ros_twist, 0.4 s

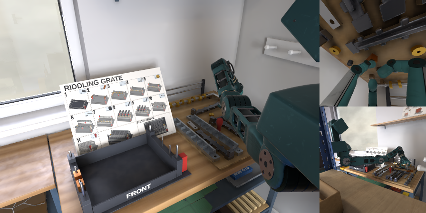R 702 -193 43, 33 -13 -93, 55 83 8, 10, tips 0 0 152, 18 10 112, -17 10 113. Base. Camera -205 324 562, 87 -15 -46, -18 -98 -1

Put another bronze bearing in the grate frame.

twist: {linear: {x: -0.026, y: 0.051, z: 0.001}, angular: {x: 0.03, y: 0.17, z: -0.02}}
gripper: {position: 0.012}
thumb: {thumb_x: 0.000, thumb_y: 0.000, thumb_z: 0.000}
index: {index_x: 0.000, index_y: 0.000, index_z: 0.000}
middle: {middle_x: 0.000, middle_y: 0.000, middle_z: 0.000}
cmd_vel: {linear: {x: 0.000, y: 0.000}, angular: {z: 0.000}}
